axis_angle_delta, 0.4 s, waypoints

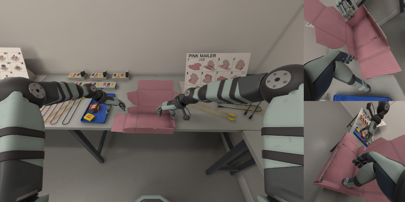R 530 -77 896, 0 0 -100, 33 95 0, 54, tips 13 6 105, 17 73 105, 4 73 105, -10 73 102. L 583 211 871, -3 6 -100, -40 91 7, 81, tips 12 11 103, 18 -89 104, 3 -90 105, -11 -90 102. Base. Head 0 47. Camera 134 1 1445, 68 0 -73, 0 -100 0

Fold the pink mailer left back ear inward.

right position: 1.0 2.0 -4.0; rotation: -0.02 -0.01 -1.00 11.8; gripper: 5.4; thumb: 0.0 0.0 0.0; index: 0.0 0.0 0.0; middle: 0.0 0.0 0.0; ring: 0.0 0.0 0.0
left position: 4.6 -3.4 -3.8; rotation: 0.10 -0.62 0.78 0.3; gripper: 8.0; thumb: 0.0 0.0 0.0; index: 0.0 0.1 0.0; middle: 0.0 0.0 0.0
base: 0.0 0.0 0.0
